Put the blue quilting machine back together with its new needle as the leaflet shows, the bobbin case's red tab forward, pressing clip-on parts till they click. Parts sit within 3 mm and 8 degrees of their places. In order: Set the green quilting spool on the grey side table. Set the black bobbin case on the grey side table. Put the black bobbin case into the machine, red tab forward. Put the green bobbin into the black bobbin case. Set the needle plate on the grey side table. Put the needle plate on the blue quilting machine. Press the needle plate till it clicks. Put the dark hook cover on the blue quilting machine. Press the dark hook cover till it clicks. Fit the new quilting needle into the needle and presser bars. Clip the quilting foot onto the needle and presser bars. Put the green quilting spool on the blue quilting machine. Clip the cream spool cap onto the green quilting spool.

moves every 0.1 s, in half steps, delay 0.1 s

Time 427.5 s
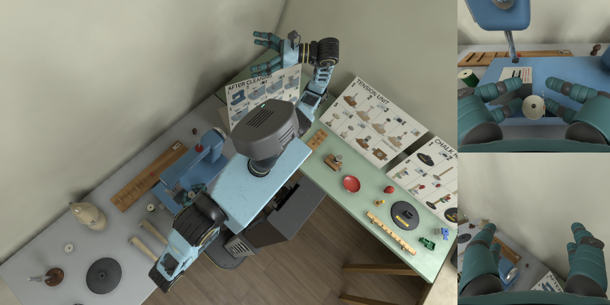C566 R546666406405528513510490599112t519434631i519566631m481566631r481434631e620722412 L492802327433535565570502571029t519523609i519478609m481478609r481523609e480752242

hold
hold
hold
hold
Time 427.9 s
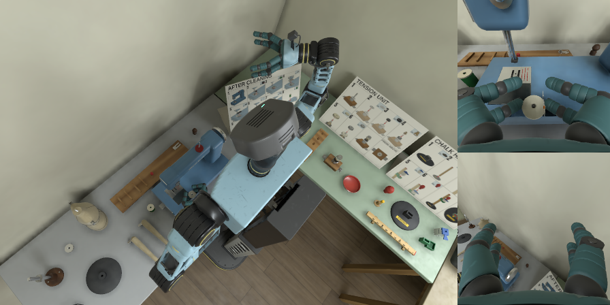C566 R546666406405528513510490599112t519434631i519566631m481566631r481434631e620722412 L493802327433535565570502571029t519523609i519478609m481478609r481523609e480752242

hold
Lm500503498
hold
Lr500496499
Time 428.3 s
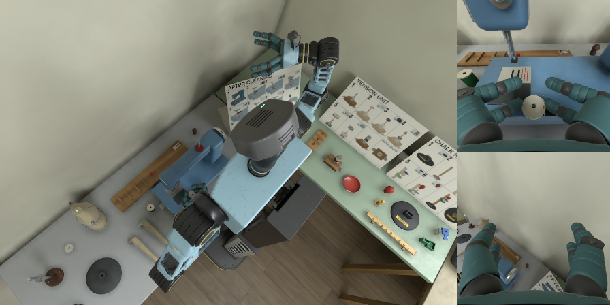C566 R546666406405528513510490599112t519434631i519566631m481566631r481434631e620722412 L493802327433535565570502571029t519523609i519478609m481478609r481523609e480752242

hold
hold
hold
hold
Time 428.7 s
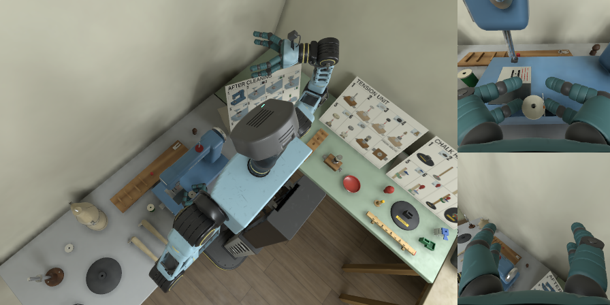C566 R546666406405528513510490599112t519434631i519566631m481566631r481434631e620722412 L493802327433535565570502571029t519523609i519478609m481477609r481522609e480752242

L499500498499500498500
L500500500497500497500r500497498
hold
L500500500496500495500
L499500498496498495500
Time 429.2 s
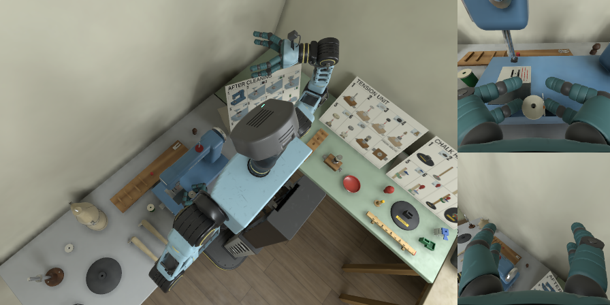C566 R546666406405528513510490599112t519434631i519566631m481566631r481434631e620722412 L493802328433537565570502571029t519523609i519478609m481477609r481522609e480752242

L497502499496498495500
L497500499496500495500
L499500498496500495500
L499500498496500495500
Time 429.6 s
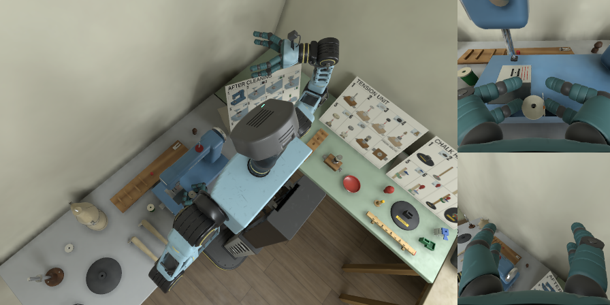C566 R546666406405528513510490599112t519434631i519566631m481566631r481434631e620722412 L492803328434540564570502572029t519523609i519478609m481477609r481522609e480752242

hold
L500502500497500499500
hold
L500500500
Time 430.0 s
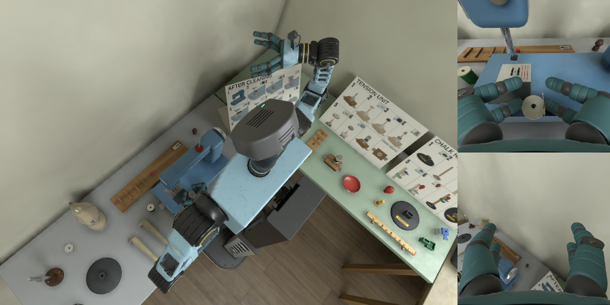C566 R546666406405528513510490599112t519434631i519566631m481566631r481434631e620722412 L492803328435542563570502571029t519523609i519478609m481477609r481522609e479751241

hold
hold
hold
hold
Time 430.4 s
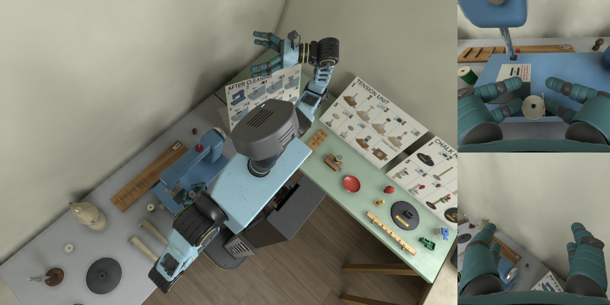C566 R546666406405528513510490599112t519434631i519566631m481566631r481434631e620722412 L492803328435542563570502571029t519523609i519478609m481477609r481522609e480752241

hold
hold
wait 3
L499500498499500498500
hold
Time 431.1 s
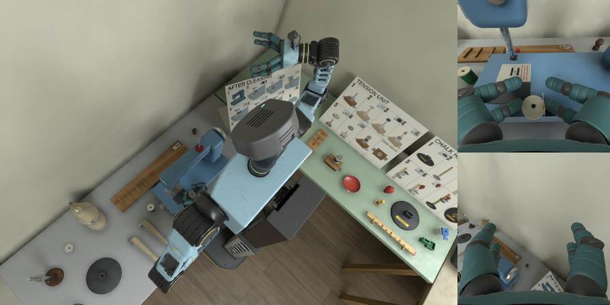C566 R546666406405528513510490599112t519434631i519566631m481566631r481434631e620722412 L492803328435542563570502571029t519523609i519478609m481477609r481522609e480752241

L497500499497500497500
L497500499497500497500
L498500501496500495500
hold
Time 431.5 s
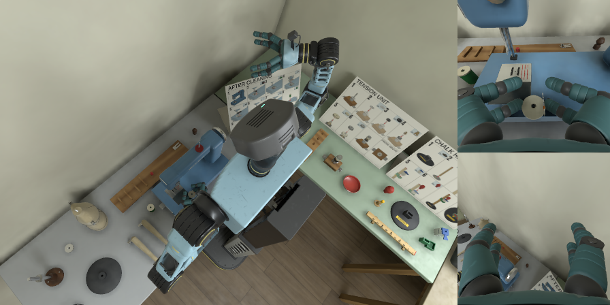C566 R546666406405528513510490599112t519434631i519566631m481566631r481434631e620722412 L492803328436545562570502571029t519523609i519478609m481477609r481522609e479751241

hold
L499500498499500498500
hold
hold
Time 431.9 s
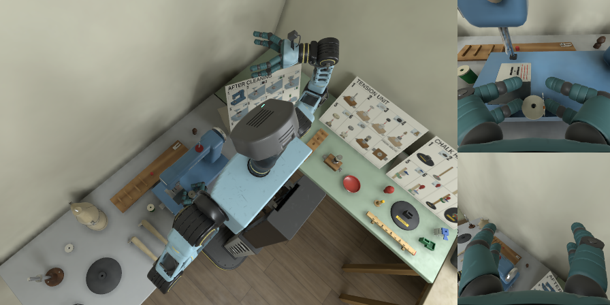C566 R546666406405528513510490599112t519434631i519566631m481566631r481434631e620722412 L492803328436546562570502571029t519523609i519478609m481477609r481522609e479751241

hold
hold
hold
hold
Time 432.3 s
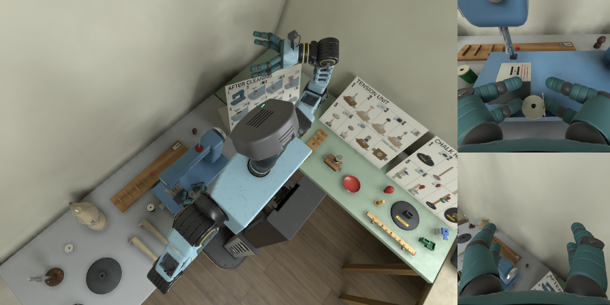C566 R546666406405528513510490599112t519434631i519566631m481566631r481434631e620722412 L492803328436546562570502571029t519523609i519478609m481477609r481522609e479751241

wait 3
L499500498497500499500
L500500500497500497500
L500500500496500495500
L500500500496500495500
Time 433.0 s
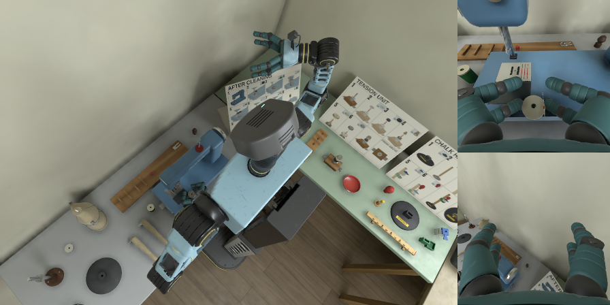C566 R546666406405528513510490599112t519434631i519566631m481566631r481434631e620722412 L492803328436547561570502571029t519523609i519478609m481477609r481522609e479751241

hold
hold
hold
hold
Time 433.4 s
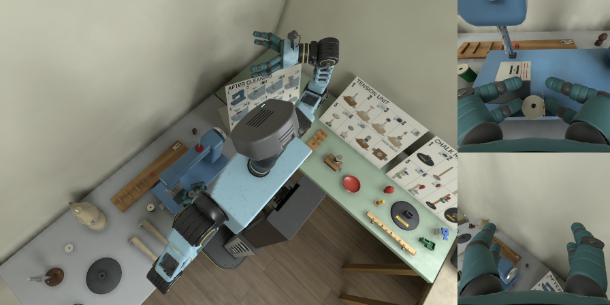C566 R546666406405528513510490599112t519434631i519566631m481566631r481434631e620722412 L492803328437550560570502571029t519523609i519478609m481477609r481522609e479751241

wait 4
Lr500498499
L499500498499500498500
Lm500503499
L499500498497500497500
L499500498496500495500
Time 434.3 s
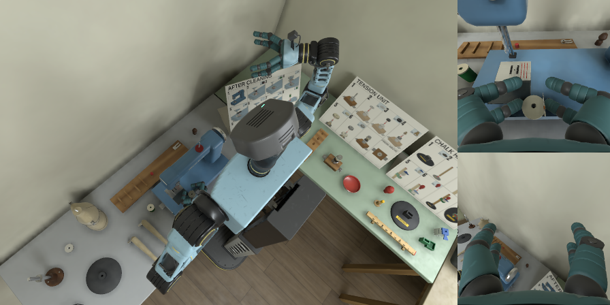C566 R546666406405528513510490599112t519434631i519566631m481566631r481434631e620722412 L492803328438550560570502571029t519523609i519478609m481478609r481523609e478751241

L499500498496500495500
L498500501496500495500
Lr500497498
hold
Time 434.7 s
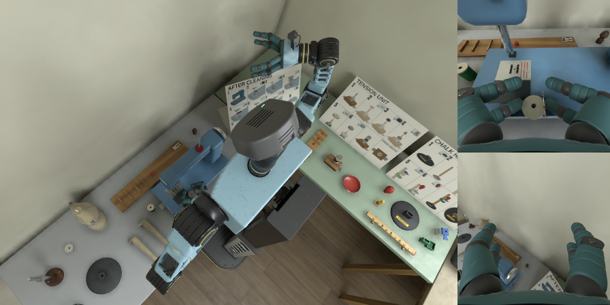C566 R546666406405528513510490599112t519434631i519566631m481566631r481434631e620722412 L492803328439553559570502571029t519523609i519478609m481477609r481523609e478750241

L499500498
hold
Lr500497499
hold
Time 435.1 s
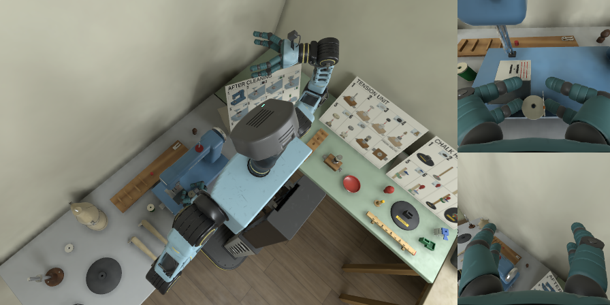C566 R546666406405528513510490599112t519434631i519566631m481566631r481434631e620722412 L492803328439554559570502571029t519523609i519478609m481477609r481523609e478750241

hold
hold
hold
hold
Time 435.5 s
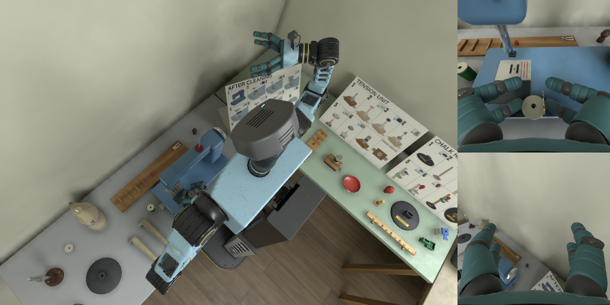C566 R546666406405528513510490599112t519434631i519566631m481566631r481434631e620722412 L492803328439554559570502571029t519523609i519478609m481477609r481523609e478750241

hold
hold
L500500500497500499500
L500500500497498497500
L500500500496498495500
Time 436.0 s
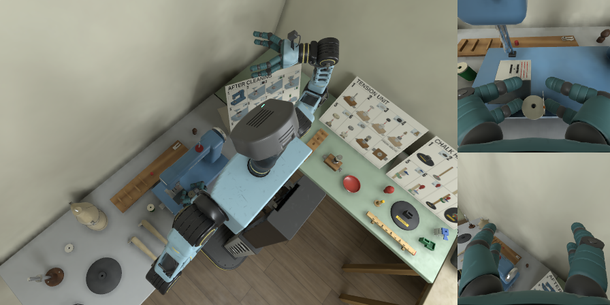C566 R546666406405528513510490599112t519434631i519566631m481566631r481434631e620722412 L492803328439554558570502571029t519523609i519478609m481477609r481523609e478750241

L499500498496500495500r500497500
L499500498496500495500
hold
hold
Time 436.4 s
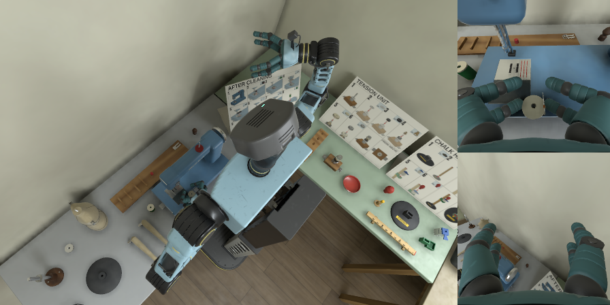C566 R546666406405528513510490599112t519434631i519566631m481566631r481434631e620722412 L492803328441557557570502571029t519523609i519478609m481477609r481523610e478750241

hold
Lm500503498
Lr500497498
hold
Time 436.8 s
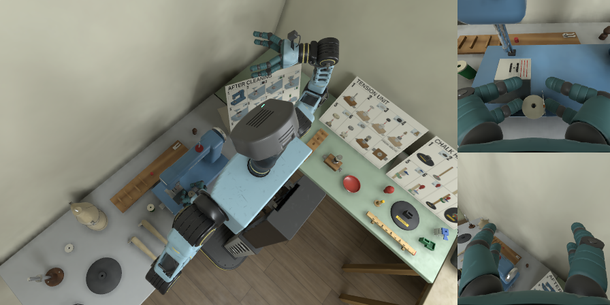C566 R546666406405528513510490599112t519434631i519566631m481566631r481434631e620722412 L492804328441558556570502572029t519523609i519478609m481477609r481523610e478750241

hold
Lm500503499
hold
hold
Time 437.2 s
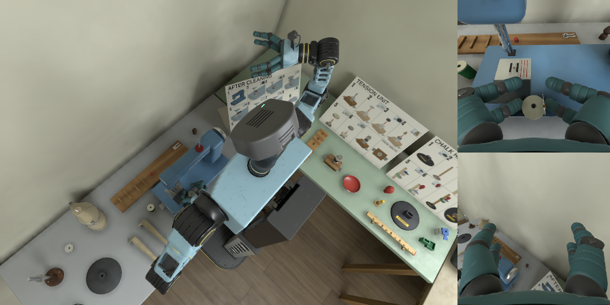C566 R546666406405528513510490599112t519434631i519566631m481566631r481434631e620722412 L492804328441558556570502572029t519523609i519478609m481478609r481523609e478750241

hold
hold
L499500498499500498500
L499502498497500497500
L497502499496500495500
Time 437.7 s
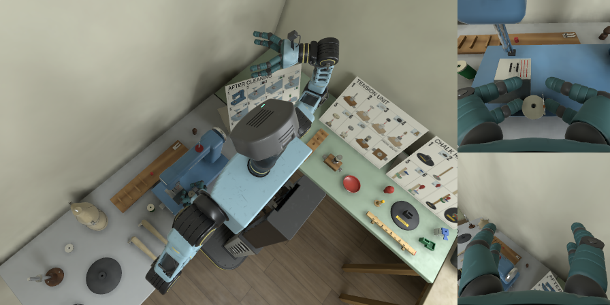C566 R546666406405528513510490599112t519434631i519566631m481566631r481434631e620722412 L492804328441558556570502572029t519523609i519478609m481477609r481523609e478750241

L498502501496500495500r500496498
hold
hold
Lr500497498
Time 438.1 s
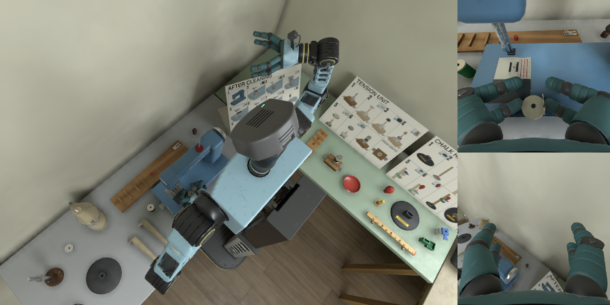C566 R546666406405528513510490599112t519434631i519566631m481566631r481434631e620722412 L492804328442560555570502572029t519523609i519478609m481477609r481522609e477750241

hold
hold
hold
hold
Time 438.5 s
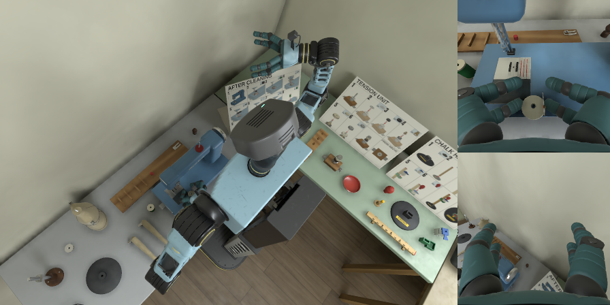C566 R546666406405528513510490599112t519434631i519566631m481566631r481434631e620722412 L492804329442561555570502571029t519523609i519478609m481477609r481522609e477750241

hold
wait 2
L499500498497500499500r500497499
L499500498497500497500
hold
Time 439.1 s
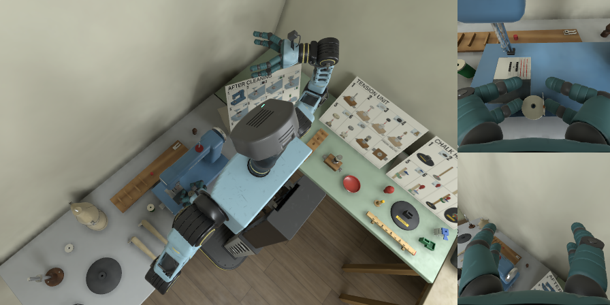C566 R546666406405528513510490599112t519434631i519566631m481566631r481434631e620722412 L492804328443561554570502571029t519523609i519478609m481477609r481522609e477750241

L499500498496500495500
L499500498496500495500
hold
hold
